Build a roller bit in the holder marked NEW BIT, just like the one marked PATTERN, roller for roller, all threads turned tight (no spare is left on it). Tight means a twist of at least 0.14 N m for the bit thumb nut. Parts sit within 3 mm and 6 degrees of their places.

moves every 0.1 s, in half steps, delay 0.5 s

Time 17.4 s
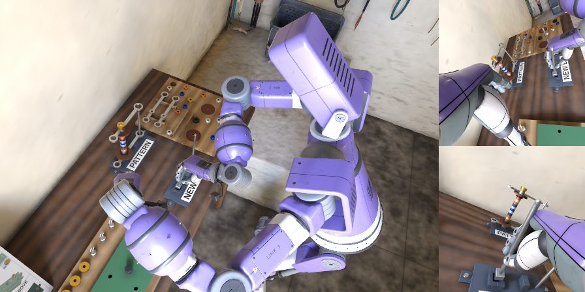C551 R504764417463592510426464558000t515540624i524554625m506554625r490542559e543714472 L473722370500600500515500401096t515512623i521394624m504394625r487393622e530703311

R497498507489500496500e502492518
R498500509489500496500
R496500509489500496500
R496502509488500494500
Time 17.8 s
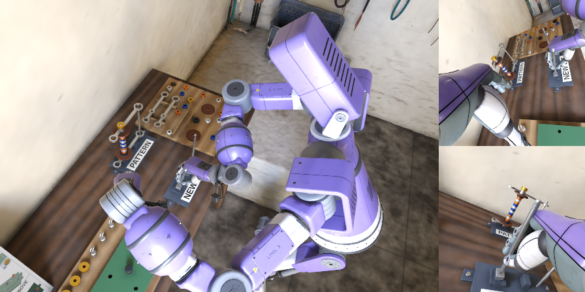C551 R504764416463593509426465558000t515540624i524554625m506554625r490542559e543717471 L473722370500600500515500401096t515512623i521394624m504394625r487393622e530703311

R496502509488500494500
R496502511488500494500
R496504511489500496500
R496504509489500496500
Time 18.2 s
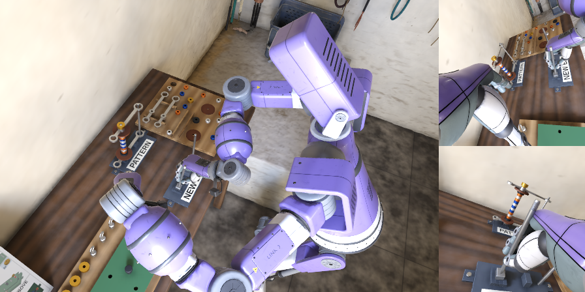C551 R503764418466594502425472560000t515540624i524554625m506554625r490542559e544717476 L473722370500600500515500401096t515512623i521394624m504394625r487393622e530703311

R496504509491500496500
R497506505
R498508502
R500504500500508500500
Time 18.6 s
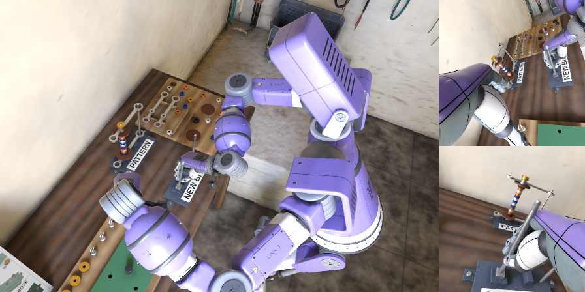C551 R503765420470595494425480563000t515540624i524554625m506554625r490542559e546717481 L473722370500600500515500401096t515512623i521394624m504394625r487393622e530703311

R502502500500512500500
R502502498500508500500
hold
Rt501505499i500497499m499495498
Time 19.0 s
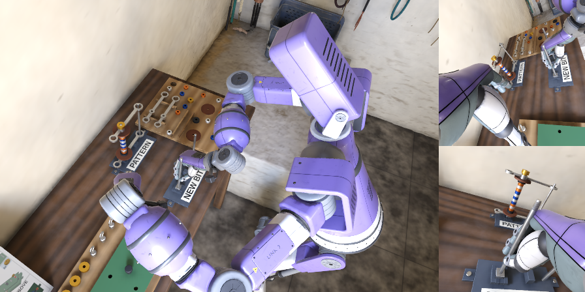C551 R502766421471595490424484563000t515540624i524554625m506554625r490542559e547718484 L473722370500600500515500401096t515512623i521394624m504394625r487393622e530703311

R500500500
hold
hold
hold
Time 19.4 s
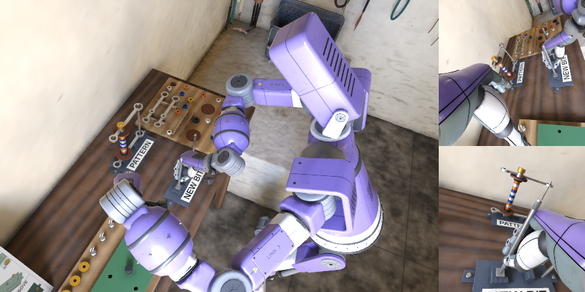C551 R502766421471595491428484568000t515540624i524554625m506554625r490542559e547719482 L473722370500600500515500401096t515512623i521394624m504394625r487393622e530703311

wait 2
R500498502t500503499i499499499m500499499
Rt500501500i500499500m500501500
R501496504t500499500i500501500
R501492504t500498500i500501500m500503501
R501476504t500497500i500502500
R500456502t500497500i500502500m500503500
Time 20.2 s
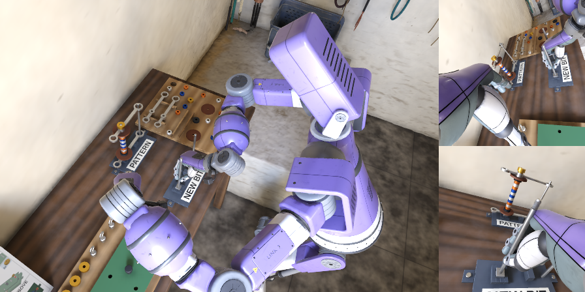C551 R502766421471595491428484568000t516540624i525554625m505552625r490542559e547719482 L473722370500600500515500401096t515512623i521394624m504394625r487393622e530703311

R500428500t500492500i500508500m500509500r500499503e488460503
R500406500t500490500i499509500m500510500r500499505e480422502
R500394500r500499505e478390501
R501394504r500500504e486378503
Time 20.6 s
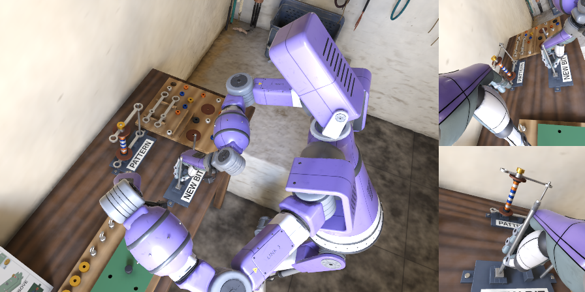C551 R502765421471595491428484568002t515538625i525556626m505554625r490542559e547718483 L473722370500600500515500401096t515512623i521394624m504394625r487393622e530703311

R497410523502498498500m501502501e505380521
R490432547501496496500m501501500e523394546
R483466578503492493500r500500501e538436571
R479490599503490493500e551480589
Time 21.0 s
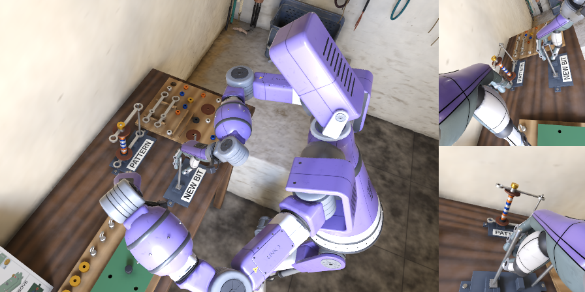C551 R502748422471595491428484568020t515529625i524564626m506564625r490541562e543703483 L473722370500600500515500401096t515512623i521394624m504394625r487393622e530703311

R477502610503490493500e560500593
R477508608503490493500
R477516608503490493500
R478528601505490493500
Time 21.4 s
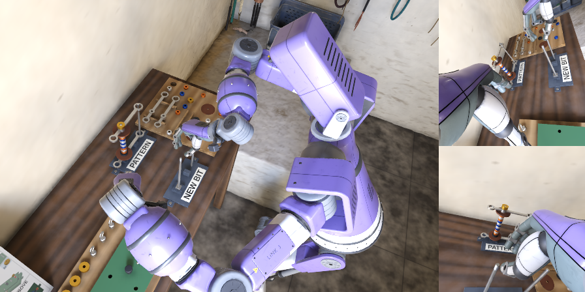C551 R501730429472596491426485566024t515527625i524566626m506566625r490541565e548682493 L473723370500600500515500401096t515512623i521394624m504394625r487393622e530703311

R479542599505490493500
R480554593503490493500
R481564588503490493500
R481568582505490493500
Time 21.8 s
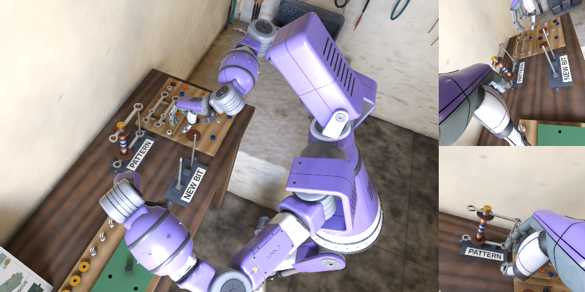C551 R497731452478597491421488560024t515527625i524566626m506566625r490541566e561683512 L473722370500600500515500401096t515512623i521394624m504394625r487393622e530703311

R481572582505488493500
R483570580503488493500e524520515
R483572582503490493500
R481570580505490493500
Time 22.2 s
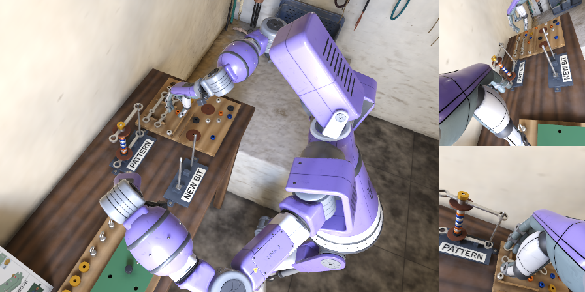C551 R492741474485599492416491553024t515527625i524566626m506566625r490541566e572690521 L473722370500600500515500401096t515512623i521394624m504394625r487393622e530703311

R482568576505490493500
R485564571503490493500
R488548556503492495500
R492532539
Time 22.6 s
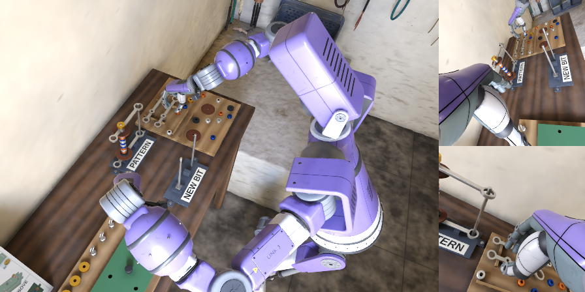C551 R489757492492599494411495545024t515527625i524566626m506566625r490541566e577695525 L473722370500600500515500401096t515512623i521394624m504394625r487393622e530703311

R496516517502498500500
R499504504
R500498500500500500500
hold
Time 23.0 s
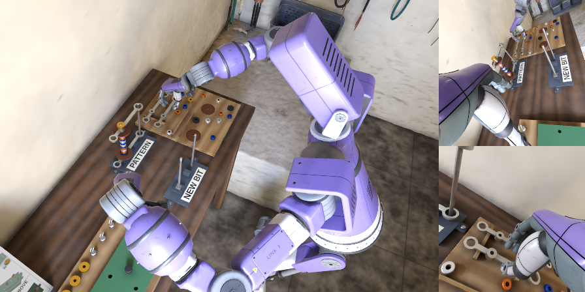C551 R485771508498600496407499538024t515527625i524566626m506566625r490541566e577701524 L473722370500600500515500401096t515512623i521394624m504394625r487393622e530703311

hold
R495510487e488500492
R490522475
R491528477
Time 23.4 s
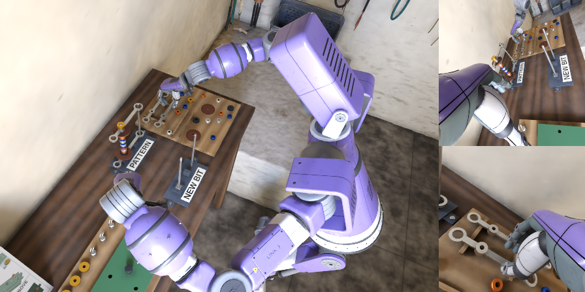C551 R485774511499600497407500536024t515527625i524566626m506566625r490541566e577701524 L473722370500600500515500401096t515512623i521394624m504394625r487393622e530703311

R497528486
R498518492
R500510498
hold
hold
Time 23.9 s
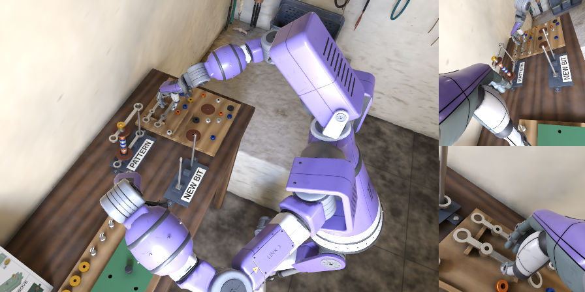C551 R483777508499600497407500536024t515527625i524566626m506566625r490541566e574703522 L473722370500600500515500401096t515512623i521394624m504394625r487393622e530703311

hold
Rt500506500i500494500m500495500
hold
Rt500506500i500494500m500495500
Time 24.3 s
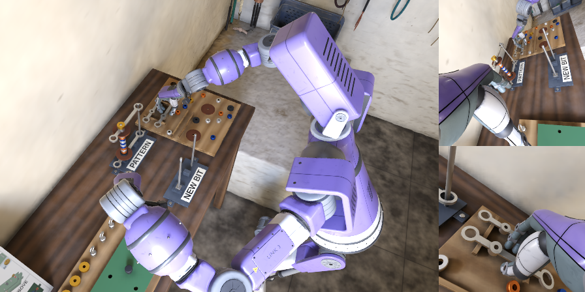C551 R483781507499600497407500536024t515527625i524566626m506566625r490541566e574705521 L473722370500600500515500401096t515512623i521394624m504394625r487393622e530703311

Rt500506500i500493500m500495500
Rt499505500i500494500m500495500
Rt499501499i499498499m500495500
Rt500504499i499496499m500499500
Rt501509497i499495498m500498498r500500498
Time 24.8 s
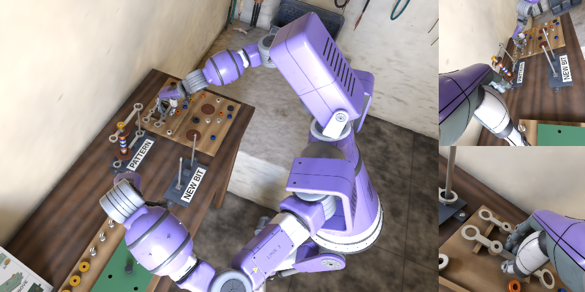C551 R483781507498600497407500536015t515532625i524561626m506562625r490541566e574705521 L473722370500600500515500401096t515512623i521394624m504394625r487393622e530703311

Rt501511497i499494498r500500497
Rr500500497
R500490500m499497499r500500497
R500472498r500500497
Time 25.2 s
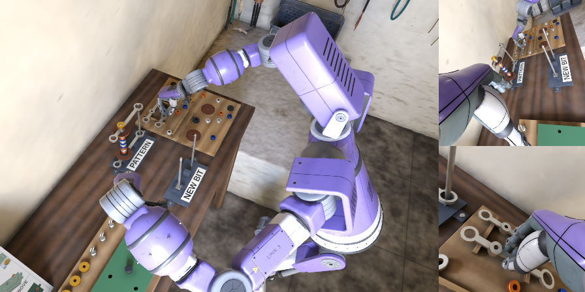C551 R483781507498600497407500536010t515533625i524557626m507557626r490541566e574705521 L473722370500600500515500401096t515512623i521394624m504394625r487393622e530703311

R504448489r500500497
R512430471e508462510
R519420455r500501498e508456510
R523418446e508460508
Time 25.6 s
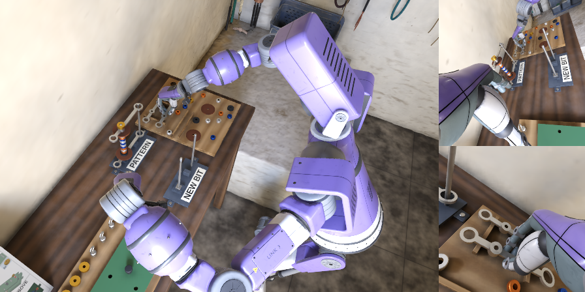C551 R483781507499600497407500536008t515534625i524557626m507558625r490541563e574704522 L473722370500600500515500401096t515512623i521394624m504394625r487393622e530703311

R524418443e505462505
R524416441r500501499e502460502
R523418439e497460497
R525418437e494460493
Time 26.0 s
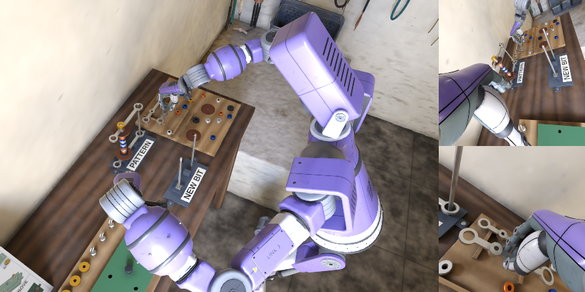C551 R485768503498600497407499536008t514534625i524557626m506559625r490541560e576697524 L473722370500600500515500401096t515512623i521394624m504394625r487393622e530703311

R526424431e487462489
R526436424e477464481
R528452416e472470477
R529466410e464472469
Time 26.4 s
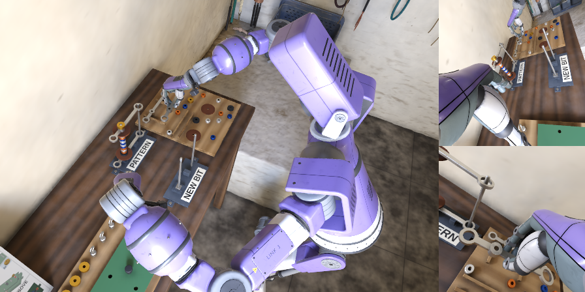C551 R490751490498600497407499537008t514534625i524557626m506559625r490542558e576689524 L473722370500600500515500401096t515512623i521394624m504394625r487393622e530703311

R528484406
R527492402
R527500402t503509498m500496498
R527502400
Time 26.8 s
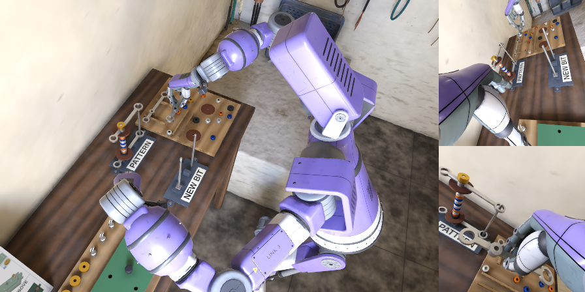C551 R496735474498600497407499537008t514534625i524557626m506559625r490542558e572681521 L473722370500600500515500401096t515512623i521394624m504394625r487393622e530703311

R520504405e446492432
R507508414e452490433
R496510429
R490508447
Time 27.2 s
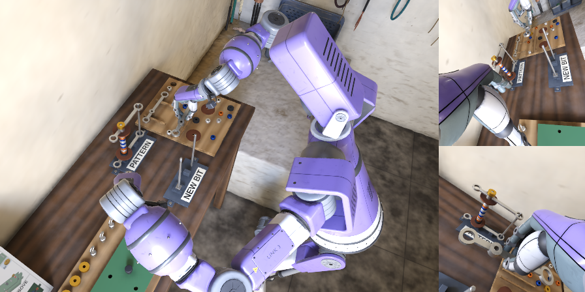C551 R502732454498600497407499537008t514534625i524557626m506559625r490542558e562678511 L473722370500600500515500401096t515512623i521394624m504394625r487393622e530703311

R492504471
R495502489
hold
hold
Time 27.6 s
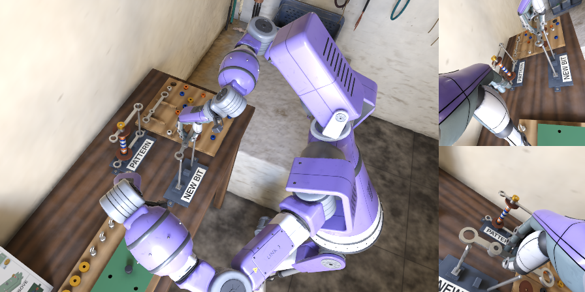C551 R505734433498600497407499536008t515534625i524557626m506558625r490542558e551677496 L473722370500600500515500401096t515512623i521394624m504394625r487393622e530703311

hold
R500500502502506498500
R500502502503510497500
R498504500
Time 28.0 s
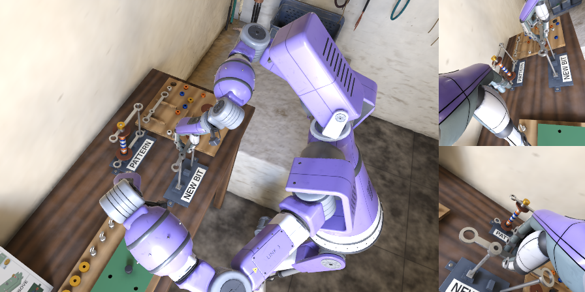C551 R504735428498600497407500537008t515534625i524557626m506558625r490542558e549678493 L473722370500600500515500401096t515512623i521394624m504394625r487393622e530703311

R498508500502502498500
R500510500
R502512500500500500500
hold
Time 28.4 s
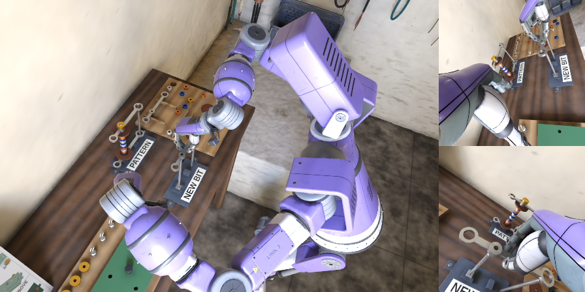C551 R504735428499600498408500540008t515534625i524557626m506558625r490542558e548678492 L473722370500600500515500401096t515512623i521394624m504394625r487393622e530703311

R500502500
hold
hold
R500518500
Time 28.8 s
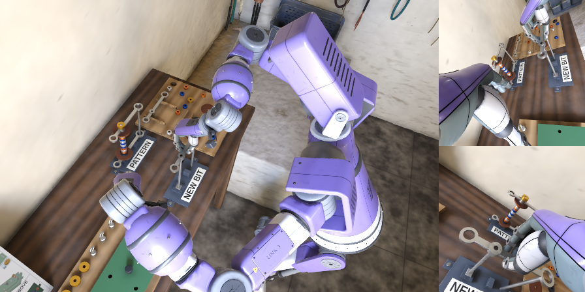C551 R504737428500600499409501541008t515534625i524557626m506558625r490542558e547679491 L473722370500600500515500401096t515512623i521394624m504394625r487393622e530703311

R500538500t501510497i499495499
R500560500e493530495
R500578500e492540494
R500586500e492548494
R500588500e494550491
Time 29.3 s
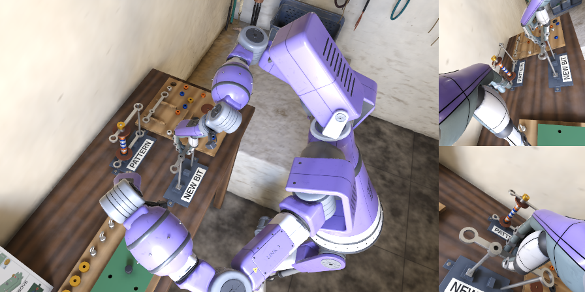C551 R504739428500600498409501541008t515534625i524557626m506558625r490542558e547680491 L473722370500600500515500401096t515512623i521394624m504394625r487393622e530703311

R500576500e496544491
R500560498e498536492
R500554500e498532492
R500548500
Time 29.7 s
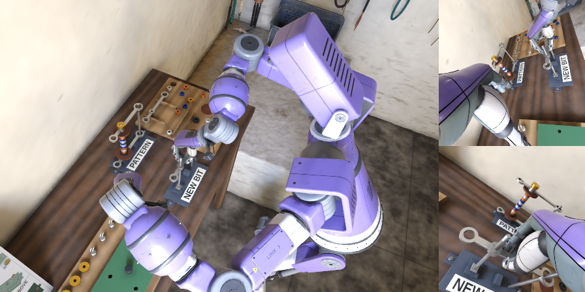C551 R503755428500600499409501541008t515535625i524557626m506558625r490542558e546689490 L473722370500600500515500401096t515512623i521394624m504394625r487393622e530703311

R500540500
R500532500
R500528500
R500522500
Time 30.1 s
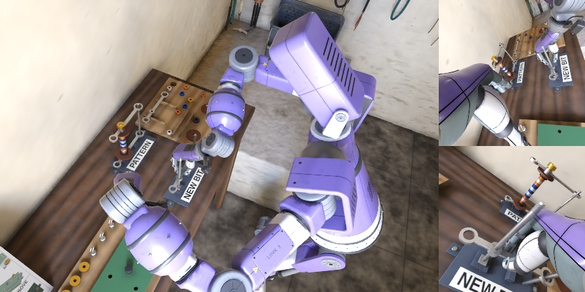C551 R503770428500600499409501541008t515535625i524557626m506558625r490542558e545698488 L473722370500600500515500401096t515512623i521394624m504394625r487393622e530703311

R500512500
hold
hold
hold
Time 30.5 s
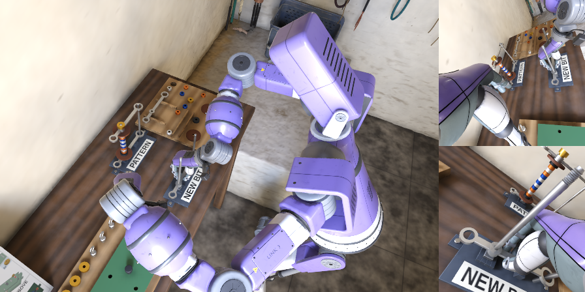C551 R503778428500600498409501541008t515535625i524557626m506558625r490542558e545703487 L473722370500600500515500401096t515512623i521394624m504394625r487393622e530703311

Rt501505499i499497499m500498499
R500496500t499500500i500499500m500499500
Rt500499500i500501500m500501500
R500492500t500499500i500502500m500502500
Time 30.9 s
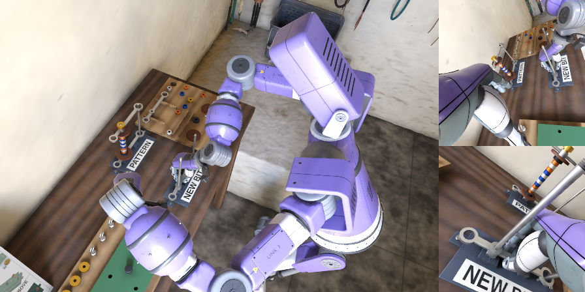C551 R503780428500600498409501541008t515535625i524557626m506558625r490542558e545704487 L473722370500600500515500401096t515512623i521394624m504394625r487393622e530703311

R500480500t500498500i500503500m500503500
R500462500t500498500i500503500m500503500e497472505
R500440500t500495499i500508499m500506500r500499503e497458507
R500422500i500506499m500504500r500499505e500450510
R500408500r500498506e505444511
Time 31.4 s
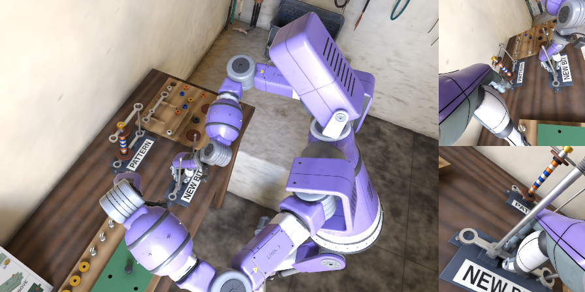C551 R503779428500600498409501541011t515533625i524558627m506559625r490542558e545704487 L473722370500600500515500401096t515512623i521394624m504394625r487393622e530703311

R502406500t500499500i500501500r500499505e506444509
R500402500i500499500e508442508
R500406500e508446506
R500410500r500500501e510448506
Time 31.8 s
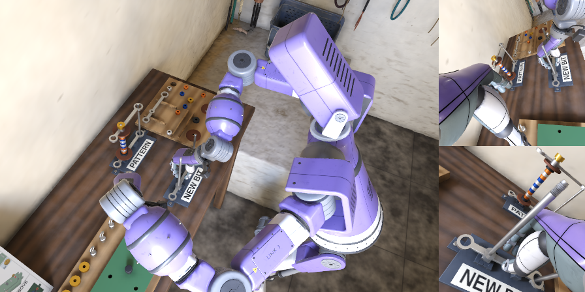C551 R503769428500600498409501541020t515529625i524564626m506564625r490542560e545695489 L473722370500600500515500401096t515512623i521394624m504394625r487393622e530703311

R500420500
R500438500
R500460500
R500480500
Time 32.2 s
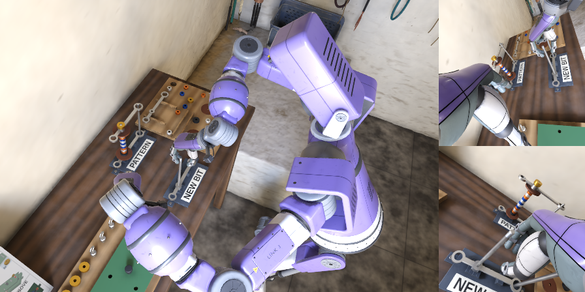C551 R503748428500600498409501541023t514528624i524566626m506565625r490540565e546683491 L473722370500600500515500401096t515512623i521394624m504394625r487393622e530703311

hold
hold
Ri500501500
Rt500496501i499506501m500496498
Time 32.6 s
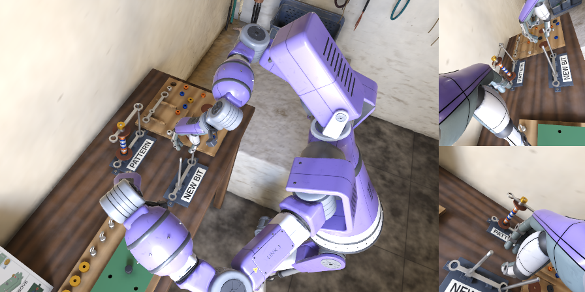C551 R504732428500600498409501541023t514528624i524565626m506565625r490540566e548676491 L473722370500600500515500401096t515512623i521394624m504394625r487393622e530703311

Rt500484502i497519502m499484486
Rt500471501i494531500m499477467
Rt501467498i495531497m500483460
Rt501476496i494521496m501496471
Rm501500485
